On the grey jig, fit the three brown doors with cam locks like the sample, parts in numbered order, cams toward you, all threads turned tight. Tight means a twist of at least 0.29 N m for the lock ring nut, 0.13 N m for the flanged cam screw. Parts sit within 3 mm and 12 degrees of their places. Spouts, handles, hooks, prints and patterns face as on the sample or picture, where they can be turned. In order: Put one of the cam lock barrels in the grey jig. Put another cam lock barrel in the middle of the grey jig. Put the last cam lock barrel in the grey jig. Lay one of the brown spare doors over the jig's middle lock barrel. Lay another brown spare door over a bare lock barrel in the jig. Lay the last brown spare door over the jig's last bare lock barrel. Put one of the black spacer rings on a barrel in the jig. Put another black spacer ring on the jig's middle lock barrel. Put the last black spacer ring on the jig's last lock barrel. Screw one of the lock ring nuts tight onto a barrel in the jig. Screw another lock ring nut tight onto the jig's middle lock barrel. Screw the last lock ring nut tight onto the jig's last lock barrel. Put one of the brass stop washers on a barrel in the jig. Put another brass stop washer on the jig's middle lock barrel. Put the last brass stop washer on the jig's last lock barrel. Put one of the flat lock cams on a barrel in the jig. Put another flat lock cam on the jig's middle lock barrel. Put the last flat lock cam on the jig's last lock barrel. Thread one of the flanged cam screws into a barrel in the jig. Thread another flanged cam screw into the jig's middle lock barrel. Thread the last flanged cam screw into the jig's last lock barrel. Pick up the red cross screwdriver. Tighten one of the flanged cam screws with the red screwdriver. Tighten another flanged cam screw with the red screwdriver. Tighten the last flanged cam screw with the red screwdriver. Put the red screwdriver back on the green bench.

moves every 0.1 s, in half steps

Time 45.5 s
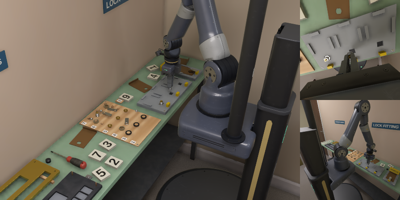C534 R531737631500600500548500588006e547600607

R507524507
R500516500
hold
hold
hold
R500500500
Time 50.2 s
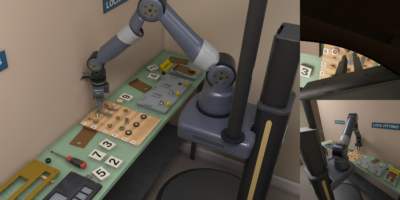C534 R449740588498600502489498599019e506618578

R477508489500490503500
R492506496500494503500
R499502498
hold
hold
R503508500
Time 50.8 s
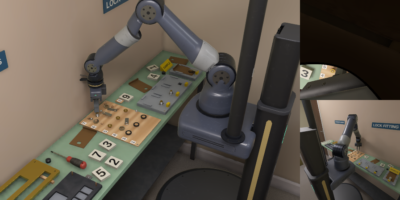C534 R447741587497600502485498599019e504620578

R504516502
R503518500
R503512500
R503506500
R501502502
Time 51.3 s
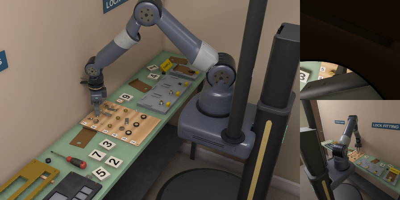C534 R447745587497600502485498599019e503622578

hold
R501498502500500500480
hold
hold
hold
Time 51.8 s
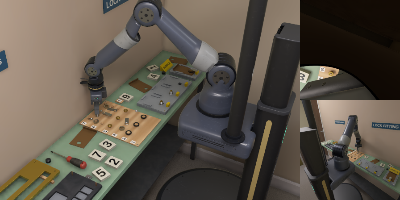C534 R447745587497600502485498599007e503622578

hold
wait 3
R503484500
R503470500500502500500
R511458505500506500500
R521456512500510500500
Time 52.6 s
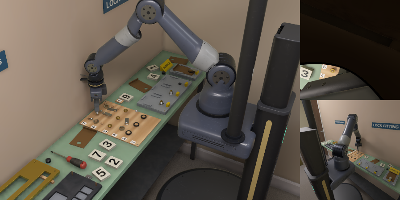C534 R447740587497600502487498599006e505619578

R540464528500512500500
R562478542499514498500
R577488553498514501500
R586494558498514501500
R589498559500514500500
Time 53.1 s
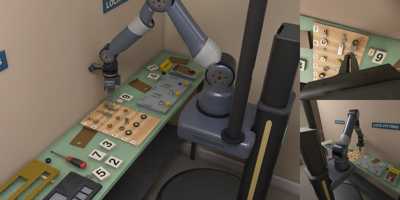C534 R464735599497600501499499600006e516609584

R589500562500514500500
R588498560500514500500
R588498560499514498500
R586498558500514497500
R589500559502514499500
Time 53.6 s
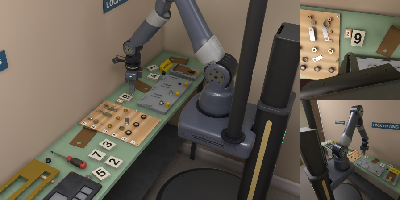C534 R487735615498600501513500599006e527604594

R588498560500514500500
R589498562500514500500
R586498558500512500500
R588500560500514500500
R588500560502514499500
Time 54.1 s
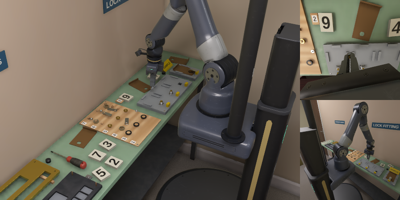C534 R511735632497600500525500597006e540601603

R588500560502514499500
R585498560500514500500
R585498560499514498500
R581502558500514497500
R575506552502514499500
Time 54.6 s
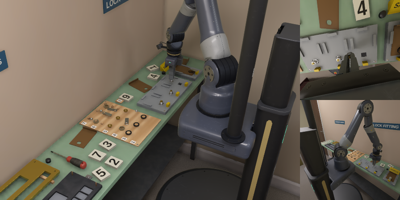C534 R535735648498600501538500593006e553601613

R559512541500514500500
R544520530500512500500
R522526516502510499500
R506526505502508499500
R500514500500506500500
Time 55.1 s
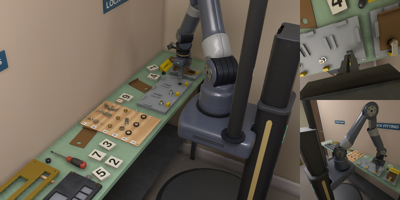C534 R544740655498600501547500588006e557605620

hold
R502500499500500500500
hold
hold
R499502498
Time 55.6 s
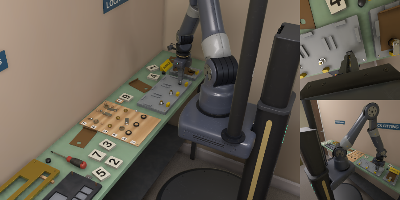C534 R544741655498600501548500587006e557606621

R499506498
R499510498
R500510500
R500510500
R500508500
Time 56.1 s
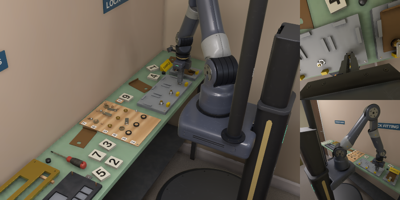C534 R544744655498600501548500587007e556607623

R500504500
R500500500
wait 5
R502500499500500500510
hold
hold
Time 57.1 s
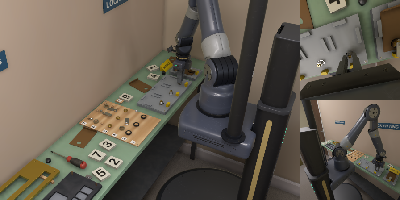C534 R544744655498600501548500587016e556607623

hold
R500498500
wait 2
R500486500
R497474500
R485466496500504500500
R469466495499508498540
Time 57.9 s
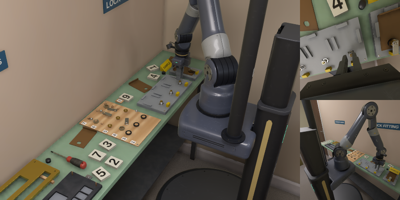C534 R542738655498600501550500586017e556605619

R447472494499508498540
R429482494500510500540
R414492490500510500540
R407496491499510498540
R401500490499510498500
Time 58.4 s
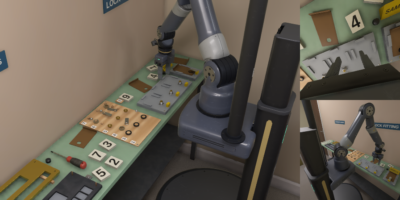C534 R520735653500600501558500582061e546604614

R401504490500510500500
R410514491498510501500
R421524493498510501500
R444536494500510500500
R466544495500510500500
